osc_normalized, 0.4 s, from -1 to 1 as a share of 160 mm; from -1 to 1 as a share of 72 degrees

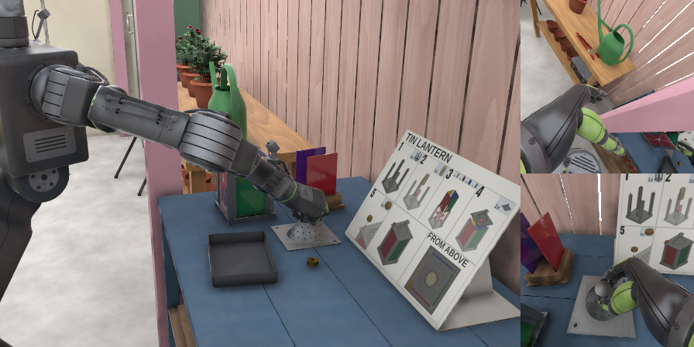R 530 -384 859, 37 43 -82, 76 -65 1, 22, tips 14 27 124, 24 64 126, 5 62 125, -10 43 56, -22 42 51. L 327 323 1132, 31 -83 -46, -79 -50 37, 96, tips 15 12 123, 21 -106 124, 4 -106 125, -13 -107 122, -28 -104 102. Base. Camera -404 -1237 1427, 63 69 -34, 74 -67 0

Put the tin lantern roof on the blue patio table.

[-0.025, -0.032, 0.057, 0.000, 0.000, 0.000, 0.12, -0.002, -0.050, 0.000, -0.006, 0.064, 0.000, 0.000, 0.066, 0.001, 0.001, -0.010, 0.036, -0.005, -0.002, 0.021, 0.000, 0.000, 0.000, 0.000, 0.000, 0.000, -1.00, 0.000, 0.000, 0.000, 0.000, 0.000, 0.000, 0.000, 0.000, 0.000, 0.000, 0.000, 0.000, 0.000, 0.000, 0.000, 0.000, 0.000, 0.000]
